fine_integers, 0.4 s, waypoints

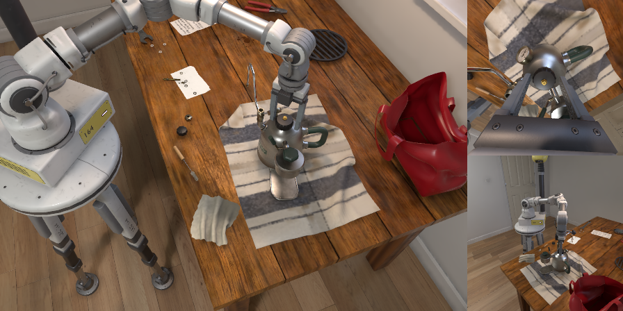R 532 318 152, 0 0 -100, 100 -8 0, 60. Camera 679 -339 932, -24 52 -82, 91 41 0
53223,31840,15193,-23122,-21244,8,6024

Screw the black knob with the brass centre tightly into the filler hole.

53211,31861,18193,-22991,-21383,16,6024
